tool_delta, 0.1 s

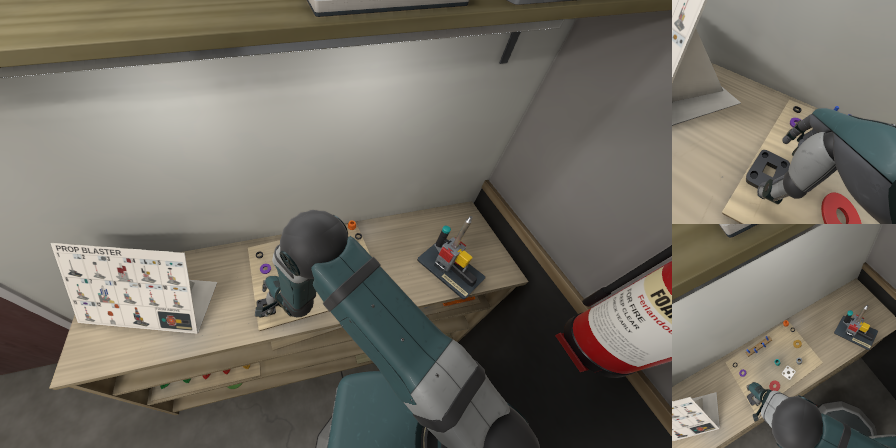R -220 871 389, -41 91 -11, -25 0 97, 46, tips 15 5 125, 15 88 126, 6 44 74. Base. Head 11 51. Camera 927, 0 78 63, 100 0 0

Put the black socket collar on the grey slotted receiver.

R499500502500500500499t500500500i500500500m500500500 B500500500
